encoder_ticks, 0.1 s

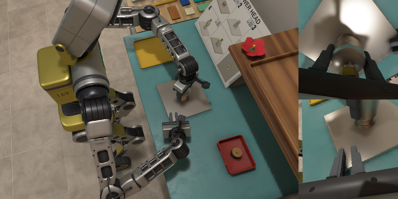R joints -16 55 8 119 -74 68 -65, 338 -215 27, 19 83 -53, 98 -22 0, 13. L joints 87 -11 -89 68 -93 91 22, 412 -132 58, 0 0 -100, -84 -54 0, 58. Torso joints 345. Base. Camera 173 -593 1034, 7 43 -90, 96 -27 -5
1870,2671,2139,3403,1210,2823,1306,13,3037,1924,1040,2823,986,3080,2295,58,345,0,0,2048

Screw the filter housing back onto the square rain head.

1872,2672,2135,3402,1206,2824,1307,13,3038,1923,1032,2819,995,3073,1946,48,345,0,0,2048
